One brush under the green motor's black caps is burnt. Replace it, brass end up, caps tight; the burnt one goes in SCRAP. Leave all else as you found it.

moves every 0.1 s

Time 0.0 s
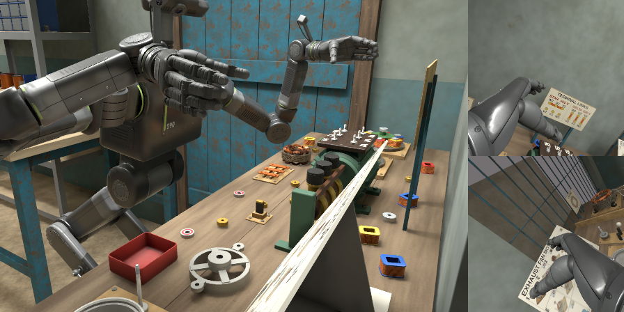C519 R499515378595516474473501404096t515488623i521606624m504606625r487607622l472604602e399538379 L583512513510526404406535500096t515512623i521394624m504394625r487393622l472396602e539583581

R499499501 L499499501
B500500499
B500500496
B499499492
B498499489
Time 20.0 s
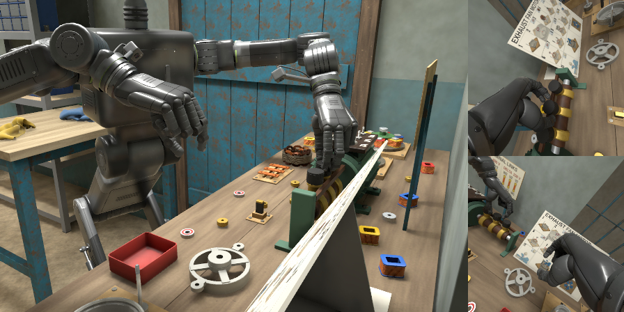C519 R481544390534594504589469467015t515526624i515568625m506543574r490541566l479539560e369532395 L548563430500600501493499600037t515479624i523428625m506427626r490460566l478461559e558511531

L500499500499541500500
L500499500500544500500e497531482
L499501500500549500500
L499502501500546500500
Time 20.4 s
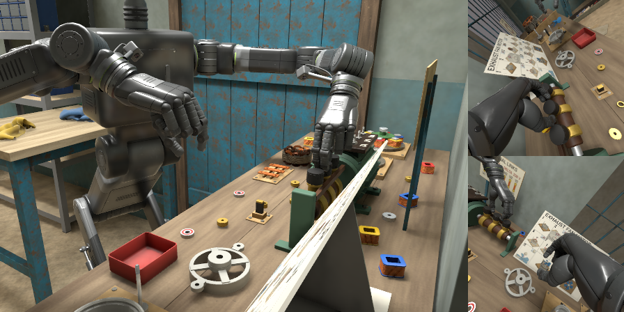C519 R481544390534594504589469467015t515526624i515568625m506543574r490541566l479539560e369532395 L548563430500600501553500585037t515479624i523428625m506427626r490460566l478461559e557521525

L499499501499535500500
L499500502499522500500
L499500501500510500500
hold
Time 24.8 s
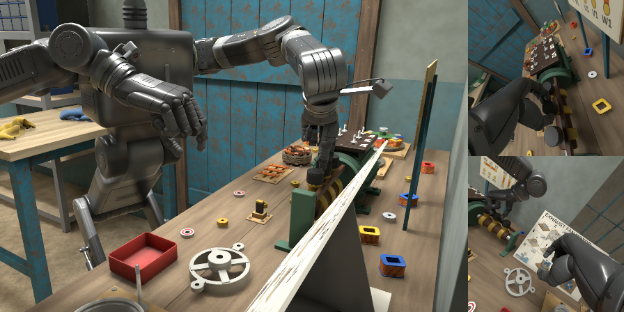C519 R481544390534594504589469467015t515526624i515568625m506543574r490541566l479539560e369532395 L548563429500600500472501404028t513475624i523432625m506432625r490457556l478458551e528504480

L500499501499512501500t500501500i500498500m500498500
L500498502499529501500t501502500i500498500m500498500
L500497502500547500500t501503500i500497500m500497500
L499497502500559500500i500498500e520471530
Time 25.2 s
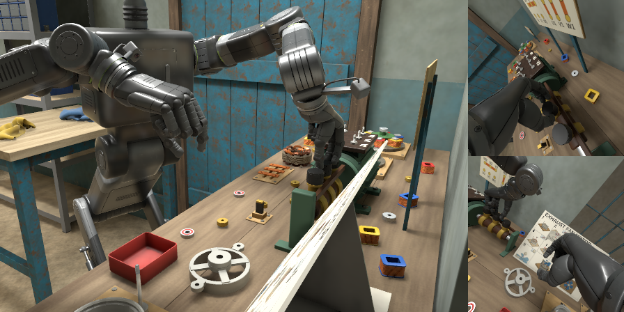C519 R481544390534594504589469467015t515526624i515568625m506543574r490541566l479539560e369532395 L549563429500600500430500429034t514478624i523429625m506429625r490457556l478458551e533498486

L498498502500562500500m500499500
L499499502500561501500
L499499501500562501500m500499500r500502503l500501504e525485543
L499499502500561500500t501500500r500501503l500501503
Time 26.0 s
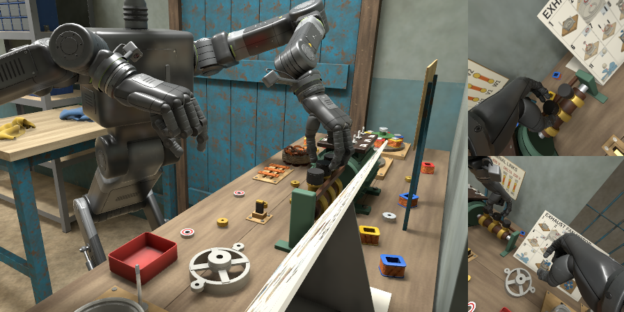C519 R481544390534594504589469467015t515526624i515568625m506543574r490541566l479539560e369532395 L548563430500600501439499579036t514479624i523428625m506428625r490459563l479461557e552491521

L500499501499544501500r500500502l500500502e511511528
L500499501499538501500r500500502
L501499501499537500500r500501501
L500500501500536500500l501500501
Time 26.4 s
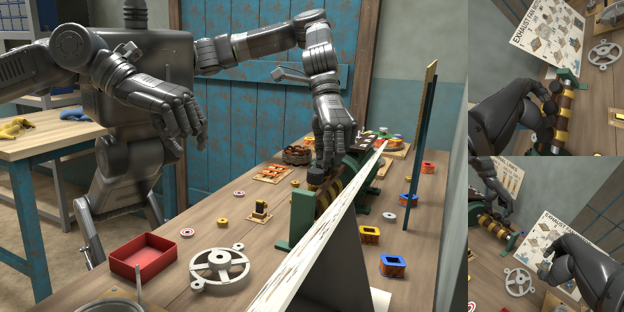C519 R481544390534594504589469467015t515526624i515568625m506543574r490541566l479539560e369532395 L548563430500600500489500599036t514479624i523428625m506428625r490460565l478461559e555496529

Re499500500 L500500501500536500500e508535503
L500499500500538500500e507545497
L501500501500542500500e504553489
Re499498500 L500500501499546500500e498550477
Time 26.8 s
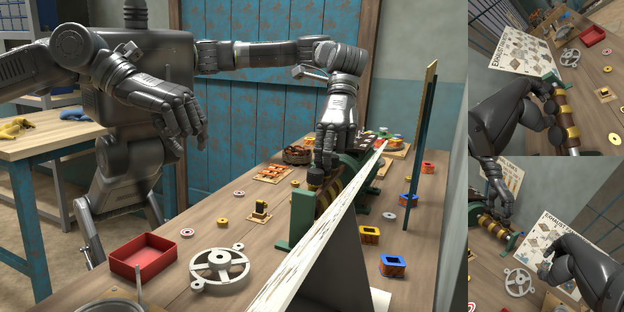C519 R481544390534594504589469467015t515526624i515568625m506543574r490541566l479539560e369532395 L548563430500600501543500590036t514479624i523428625m506428625r490460566l479461560e558512528

L499502501499545500500e493540469
L499499500499536500500
L499500501500524500500
L499499502500512500500
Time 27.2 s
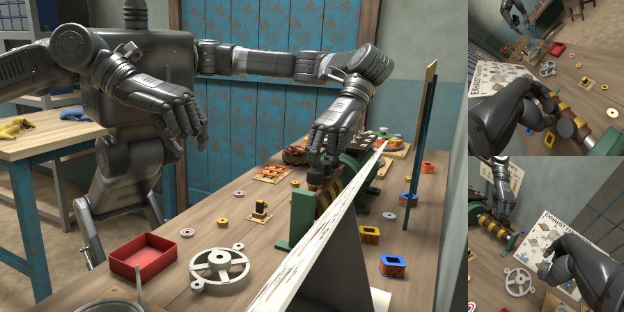C519 R481544390534594504589469467015t515526624i515568625m506543574r490541566l479539560e369531395 L548564430499600500578501562035t514479624i523428625m506429625r490460566l479461560e555523518

L499499501500504499500
Lm500498500
Lm500499500
Lt501498500i500501500m500502500
Lt501495500i500504500m500504500
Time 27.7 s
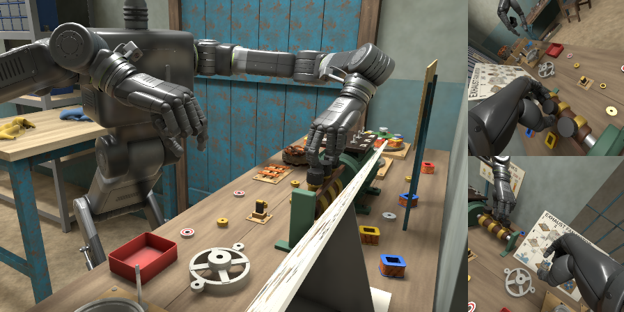C519 R481544390534594504589469467015t515526624i515568625m506543574r490541566l479539560e369531395 L548563430500600500579500561035t515478624i523428625m506428625r490460566l479461560e555523517

L500499501500499500500m500504500
Lt500496500i500504500m500504500
L500499501500498500500t500501500i500501500m500504500
L500499501500497500500t500499500m500501500
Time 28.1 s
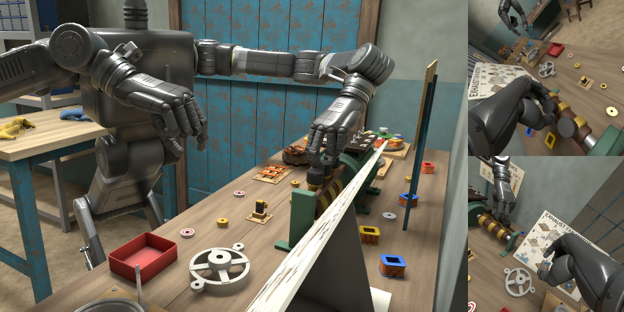C519 R481544390534594504589469467015t515526624i515568625m506543574r490541566l479539560e369531395 L548563430500600500578500562029t515475624i524431625m506432625r490460566l479461560e555523517

L500499501500495500500t501490498i500504499m500503499r500500499l500500499
L500499501500489500500t501484497i499506499m500505498r500500497l500500497
L500499501500481500500t501488497i499505499
L499499501500469500500t502487497i499506499m500506498r500500497l501500497
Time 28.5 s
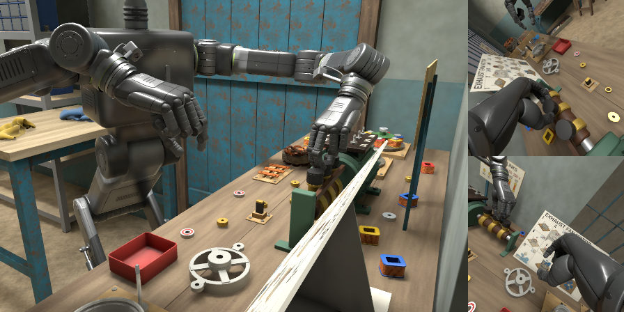C519 R481544390534594504589469467015t515526624i515568625m506543574r490541566l479539560e369531395 L548563430500600500568500574026t515473624i523432625m506433625r490460563l479461557e556523521

L499499501500459499500t502488497r500500497l501499498
L499499501500454500500l501499498e506486526
L499499501499455500500t502487496r500500497l500500498
L499499501499456500500t502485496i499507498m499507497l500500498
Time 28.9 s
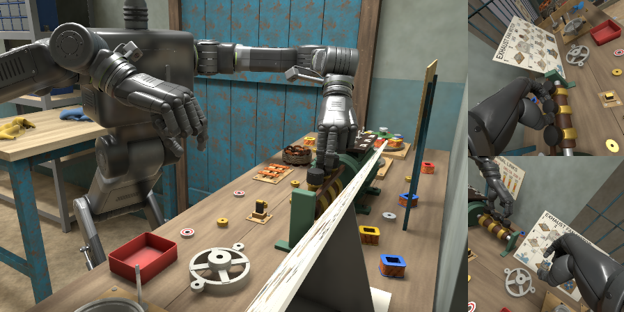C519 R481544390534594504589469467015t515526624i515568625m506543574r490541566l479539560e369531395 L548563430500600500515500599026t515473624i524432625m507433625r490460560l479460554e558518531

L499499501500456500500t502483495i499508498m499508497r500499497l500500498e500495500
L500499500500454501500t503482495l500499498
L500499500500452501500i499509498
L500499500500448500500r500499499l500499499
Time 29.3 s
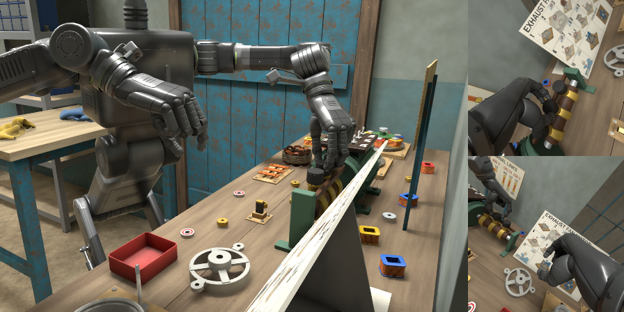C519 R481544390534594504589469467015t515526624i515568625m506543574r490541566l479539560e369531395 L548564430499600500454500589025t515473624i524432625m506433625r490459557l478459552e558516528

L500499500501442500500e489494459
L500499500501439499500
L500499500501438499500i499508498r499499499l500499499
L500499500501438500500e476490449
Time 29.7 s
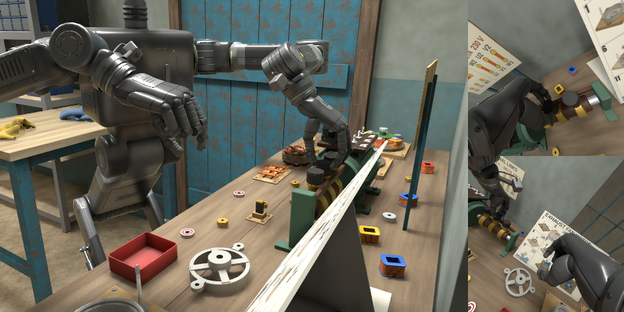C519 R481544390534594504589469467015t515526624i515568625m506543574r490541566l479539560e369531395 L548564430500600500404500526025t514474624i524433625m506434625r490458557l478458551e553515511

L500500500501439500500e471473451
L501499501501439500500e466465452
L501499501501439500500e463471456
L501499501501439500500e462484459
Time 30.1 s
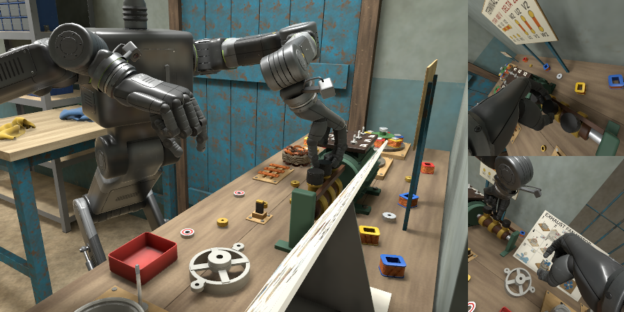C519 R481544390534594504589469467015t515526624i515568625m506543574r490541566l479539560e369531395 L548564430500600500416500445025t514474624i524433625m506434625r490458556l478458551e540504492

L501499501501441500500e464498463
L501499501500453500500
L501499502500467501500t505481495r500499500e481506483
L501499502500482501500
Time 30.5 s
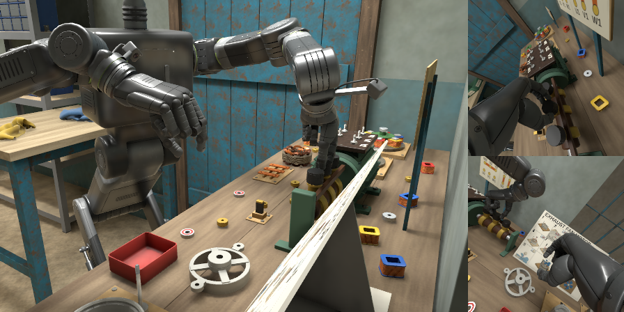C519 R481544390534594504589469467015t515526624i515568625m506543574r490541566l479539560e369531395 L548563429500600500468500405025t513474624i524433625m506433625r490458556l478458551e529505481

hold
hold
hold
L501499502499501501500t504486496i499506498m500506498
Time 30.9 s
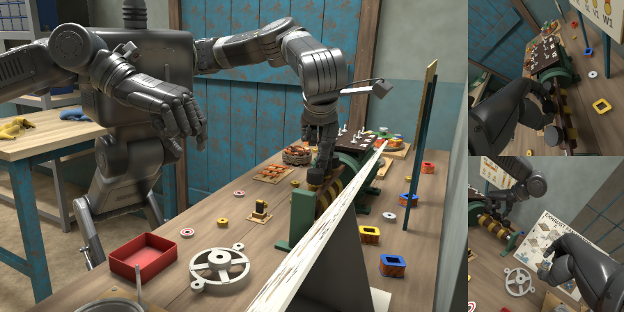C519 R481544390534594504589469467015t515526624i515568625m506543574r490541566l479539560e369531395 L548563429501600500473500404025t514473624i524433625m506433625r490457556l478458551e528505480

L501499502499502501500t502495499i500502499m500502499
L501499502500507501500t500501500i500499500m500499500
L501498501500515501500t500501500m500498500
L501498501500533501500t500501500i500498500m500498500e510480514
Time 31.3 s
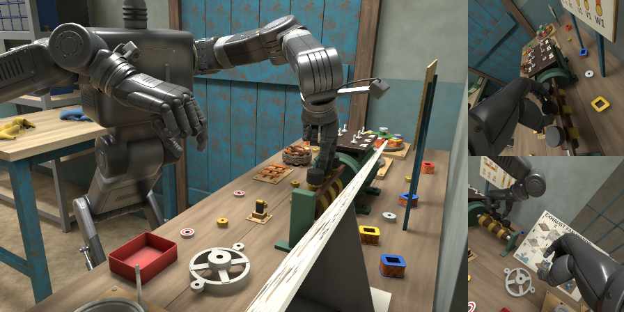C519 R481544390534594504589469467015t515526624i515568625m506543574r490541566l479539560e369531395 L548563429500600500463500407029t514476624i524432625m506432625r490457556l478458551e530503482

L500498501500550500500t500502500i500497500m500498500
L499497502500559500500t500503500m500497500
L498497502500562501500m500498500e523476535
L499498502500562501500
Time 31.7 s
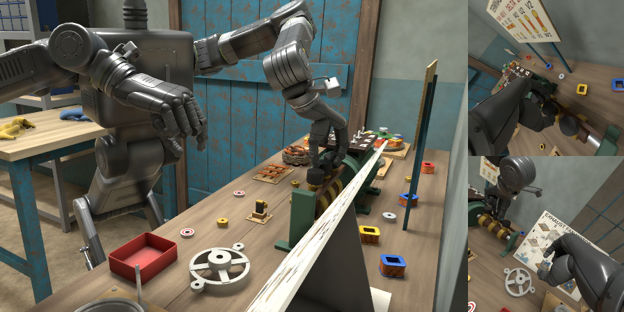C519 R481544390534594504589469467015t515526624i515568625m506543574r490541566l479539560e369531395 L548563429500600500409500459035t514479624i524429625m506429625r490457556l478458551e538492494

L499499502500562500500i500499500r500502503l501502502
L499501502500562500500e526493548
L499500502500561501500t501500500m500499500r500501504l500501503
L499499502500559501500r500501504l500501503
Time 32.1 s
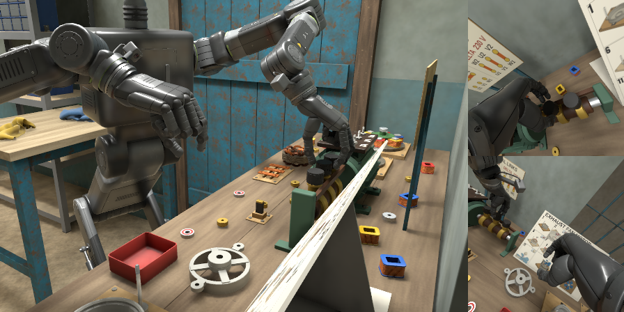C519 R481544390534594504589469467015t515526624i515568625m506543574r490541566l479539560e369531395 L548563430500600501410500543035t514479624i524428625m506429625r490459559l478460553e548489513

L499499502499557501500r500501504e519509544
L500499501499550500500r500501505l501502503
L501499501499543500500r500499503l501501503
L501499500500538501500r500500502
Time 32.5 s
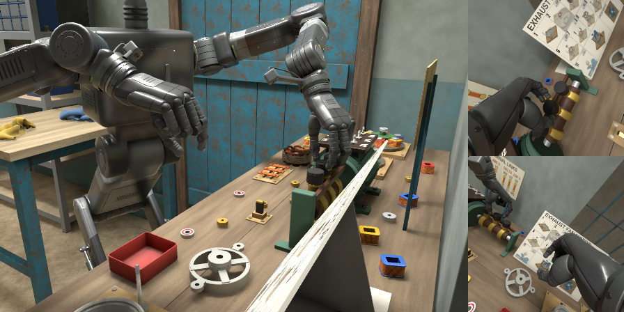C519 R481544390534594504589469467015t515526624i515568625m506543574r490541566l479539560e369531396 L548563430501600500461500592036t515479624i524428625m506428625r490460565l479462557e554493527

L501500501500536501500r500500501l500500502
L500499500499536500500
L499499501499537500500e508538503
L500499501500538500500e507548497
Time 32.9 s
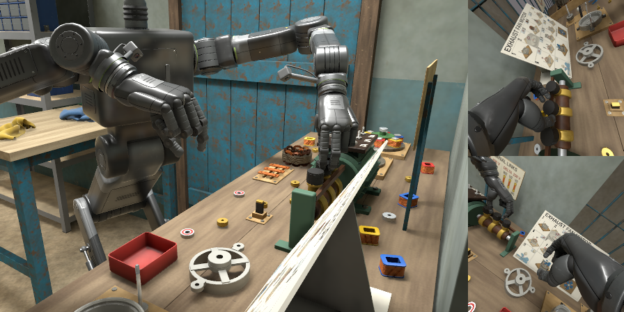C519 R481544390534594504589469467015t515526624i515568625m506543574r490541566l479539560e369531395 L548563429500600500511500599036t515479624i524428625m506428625r490460566l478462559e557503530

L501501501500543500500e502552486
L500501501500547500500e496549473
L499500501499543500500e492535469
L499501501499535500500
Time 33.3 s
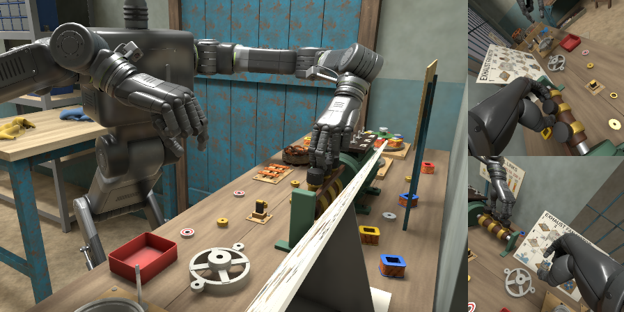C519 R481544390534594504589469467015t515526624i515568625m506543574r490541566l479539560e369531395 L548564430499600500565500576036t515479624i524428625m506428625r490460566l478462559e556522522

L499499501500522499500
L498499501500510499500m501499501
hold
L500499501m501498501
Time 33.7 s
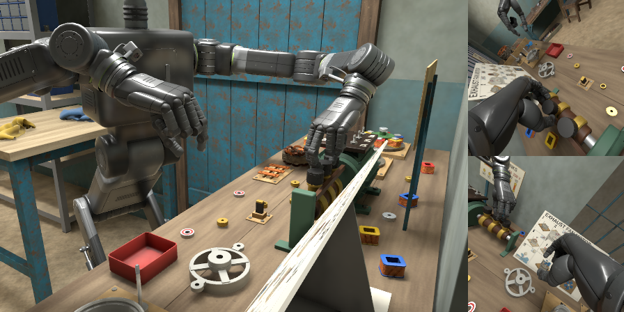C519 R481544390534594504589469467015t515526624i515568625m506543574r490541566l479539560e368531395 L548563430500600500579500561036t515479624i524428625m506428625r490460566l478462559e555523517

hold
Lt500497500i500502500m500503500
Lt500495500i500504500m500505500
L500499501500499500500m500506500
L500499501t500496500i500504500m500506500
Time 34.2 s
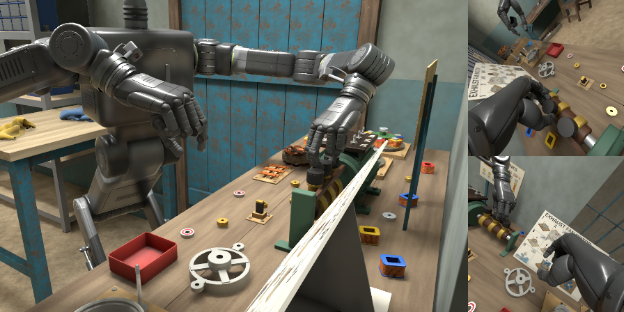C519 R481544390534594504589469467015t515526624i515568625m506543574r490541566l479539560e369531396 L548564430500600500579500562029t515475624i524431625m507432626r490460566l478462559e555523517

L500499501500498500500t501500500i500499500m500501499
L500499501500497500500t501492498i499503499m499504498r500500499l501499500
L500499501500494500500t501484496i499506499m499507497r500500497l501499498
L500499501500488500500t502480494i499509498m499510496
